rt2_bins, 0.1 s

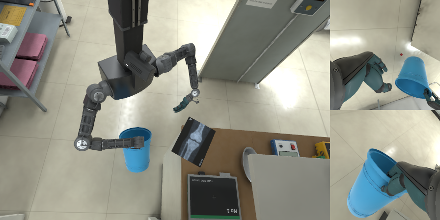R 361 -149 383, 37 -14 -92, -85 35 -39, 0, tips 16 42 123, 22 53 125, 3 55 125, -12 59 121. L 255 303 399, -2 -100 -8, -4 -8 100, 39, tips 15 -19 124, 21 -73 126, 4 -73 125, -12 -74 122. Base. Camera 671 -351 1910, -27 34 -90, 54 83 15

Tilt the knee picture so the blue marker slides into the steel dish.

0 129 125 129 126 125 129 254 128 128 128 128 128 128 128 128 128 128 128 128 128 128 128 128 128 128 150 128 128 128 128 128 128 128 128 128 128 128 128 128 128 128
